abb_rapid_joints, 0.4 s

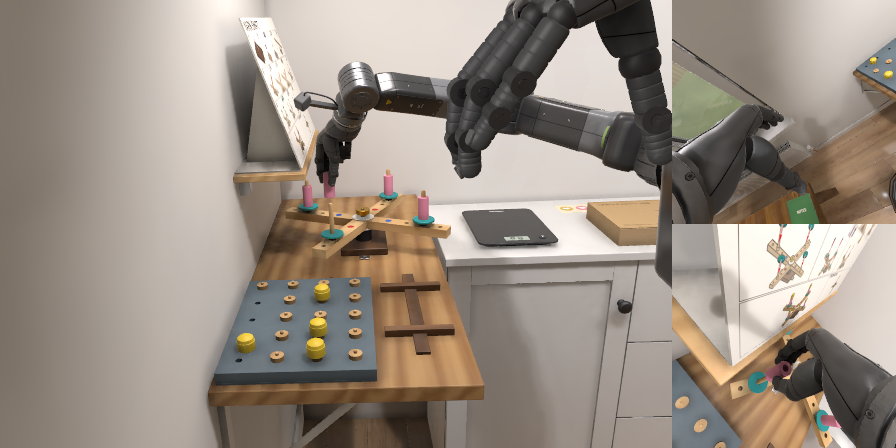R joints 104 51 -88 73 -124 94 -96, 600 -457 211, 8 3 -100, 42 -91 0, 16, tips 15 30 124, 25 60 126, 6 61 125, -10 43 56, -22 42 51. L joints 11 127 32 102 120 -80 30, 366 329 443, 0 0 -100, -100 0 0, 96, tips 15 12 123, 21 -106 124, 4 -106 125, -13 -107 122, -28 -104 102. Torso joints 263. Base. Camera 472 685 526, 10 -93 -34, -100 -8 -5
T_ROB_R: MoveAbsJ [104.3,51.4,-88.2,72.7,-123.5,93.6,-96.4], vmax, fine, tool0;
T_ROB_R: g_MoveTo 16.2;
T_ROB_R: Set_thumb [15.3,29.6,123.8];
T_ROB_R: Set_index [24.5,60.5,125.6];
T_ROB_R: Set_middle [6.2,61.0,125.5];
T_ROB_R: Set_ring [-10.5,42.8,55.8];
T_ROB_R: Set_little [-22.1,42.0,51.1];
T_ROB_L: MoveAbsJ [10.5,127.4,32.2,102.4,120.4,-80.3,29.6], vmax, fine, tool0;
T_ROB_L: g_MoveTo 96.0;
T_ROB_L: Set_thumb [15.0,12.0,123.1];
T_ROB_L: Set_index [21.1,-105.6,124.2];
T_ROB_L: Set_middle [4.0,-106.2,125.3];
T_ROB_L: Set_ring [-12.6,-106.9,121.5];
T_ROB_L: Set_little [-28.2,-104.4,102.2];
Set_torso [263.4];
Set_base [0.0,0.0,0.0];

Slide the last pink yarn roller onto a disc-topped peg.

T_ROB_R: MoveAbsJ [103.6,51.4,-89.2,74.2,-125.3,93.5,-95.2], vmax, fine, tool0;
T_ROB_R: g_MoveTo 1.7;
T_ROB_R: Set_thumb [15.3,42.6,120.8];
T_ROB_R: Set_index [22.9,53.0,123.3];
T_ROB_R: Set_middle [6.2,54.0,122.5];
T_ROB_R: Set_ring [-10.2,42.2,55.8];
T_ROB_R: Set_little [-21.7,42.0,51.3];
